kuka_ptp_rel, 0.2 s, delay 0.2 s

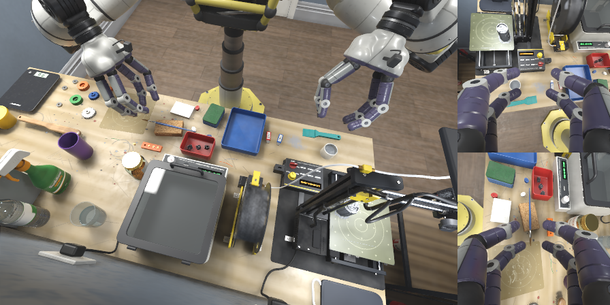R joints 56 42 -33 119 -99 97 -120, 655 -215 125, 24 47 -85, 97 -3 25, 53, tips 29 -45 234, 29 34 235, -29 34 235, -29 -34 235. L joints 51 66 -17 132 -99 98 -44, 614 449 213, 53 -19 -83, -14 -98 14, 74, tips 29 54 235, 29 -46 234, -29 -46 234, -29 46 234. Torso joints 425. Camera 1084 181 749, -44 -7 -90, -21 98 3

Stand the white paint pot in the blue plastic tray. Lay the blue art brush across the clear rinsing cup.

R: PTP_REL {A1 0.02, A2 -0.03, A3 -0.02, A4 -0.06, A5 0.00, A6 0.00, A7 -0.04}
R: GRIP(34.2)
R: SET_thumb({thumb_x 0.0, thumb_y -3.0, thumb_z 0.0})
R: SET_index({index_x 0.0, index_y -2.5, index_z 0.0})
R: SET_middle({middle_x 0.0, middle_y -2.5, middle_z 0.0})
R: SET_ring({ring_x 0.0, ring_y 2.5, ring_z 0.0})
L: PTP_REL {A1 -0.61, A2 -0.42, A3 -2.72, A4 -1.24, A5 -3.16, A6 1.14, A7 0.90}
L: GRIP(70.4)
L: SET_thumb({thumb_x 0.0, thumb_y 4.3, thumb_z 0.4})
L: SET_index({index_x 0.0, index_y -11.2, index_z 2.1})
L: SET_middle({middle_x 0.0, middle_y -11.1, middle_z 2.1})
L: SET_ring({ring_x 0.0, ring_y 11.2, ring_z 2.1})
